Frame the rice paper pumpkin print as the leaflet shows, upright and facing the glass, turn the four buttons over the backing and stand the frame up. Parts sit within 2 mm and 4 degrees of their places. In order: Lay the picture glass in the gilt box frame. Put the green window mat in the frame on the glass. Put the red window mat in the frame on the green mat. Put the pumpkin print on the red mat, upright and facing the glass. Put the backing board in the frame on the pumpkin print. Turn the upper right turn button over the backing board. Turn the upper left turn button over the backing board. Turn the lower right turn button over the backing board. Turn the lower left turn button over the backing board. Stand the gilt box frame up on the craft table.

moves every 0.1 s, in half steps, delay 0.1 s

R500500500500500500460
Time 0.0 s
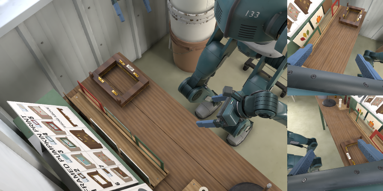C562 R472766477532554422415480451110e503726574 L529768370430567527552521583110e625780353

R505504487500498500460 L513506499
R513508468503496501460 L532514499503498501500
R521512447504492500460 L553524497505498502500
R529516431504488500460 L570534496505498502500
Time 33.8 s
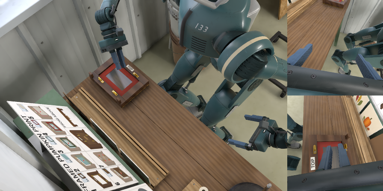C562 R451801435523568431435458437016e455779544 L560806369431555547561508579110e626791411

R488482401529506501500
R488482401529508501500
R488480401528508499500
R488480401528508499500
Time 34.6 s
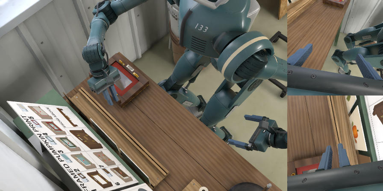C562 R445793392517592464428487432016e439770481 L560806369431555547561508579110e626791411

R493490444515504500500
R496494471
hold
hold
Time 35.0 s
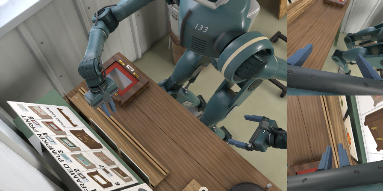C562 R444791385516594471427492432016e441765471 L560806369431555547561508579110e626791411

hold
hold
R491506489
R482512473502500499500
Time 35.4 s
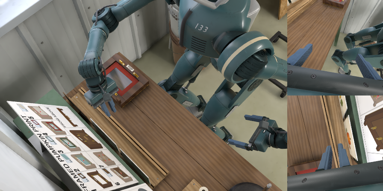C562 R443792384516594470427491433016e441765471 L560806369431555547561508579110e626791411

R474516459
R469522453502500499500
R467530460
R474534470
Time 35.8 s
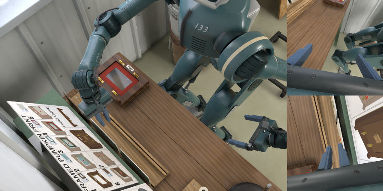C562 R437795376517594472427493432016e444762463 L560806369431555547561508579110e626791411

R485536485
R495536493
R500530500
R501522502
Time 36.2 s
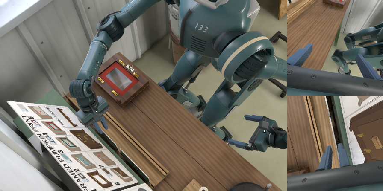C562 R435803373517594471427493432016e447763459 L560806369431555547561508579110e626791411

R501514502
R500510500
hold
hold
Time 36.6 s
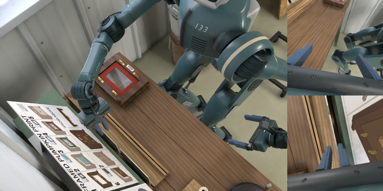C562 R435806373517594471427493432016e447765460 L560806369431555547561508579110e626791411

R500500500499500498484
hold
hold
hold
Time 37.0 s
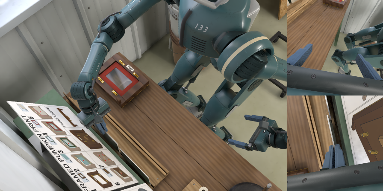C562 R435806373518594471427493432003e447765460 L560806369431555547561508579110e626791411

hold
hold
R500478500502500499500
R501452502504500498500
R503430507505500496500
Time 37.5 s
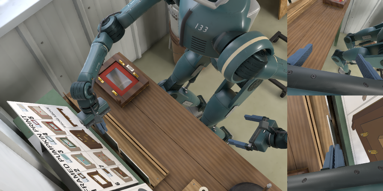C562 R435804373518594472427494432002e447764460 L560806369431555547561508579110e626791411

R506422519504498494500
R505436541499496498500e478494534
R504462566493494505500
R504486585491492508500
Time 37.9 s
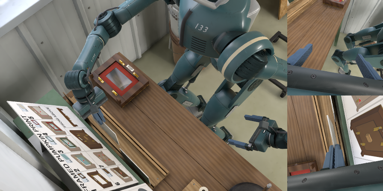C562 R436788380520594473428495431002e442760466 L560806369431555547561508579110e626792411

R504498596489488509500
R507506602487488510500
R507506602487488510500
R507506602487488510500
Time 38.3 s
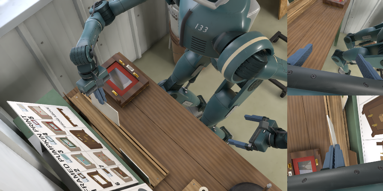C562 R437788398515593467433485427002e437766484 L560806369431555547561508579110e626791411

R507506602487488510500
R506504604487488510500
R505504602487488510500
R508506599487488510500
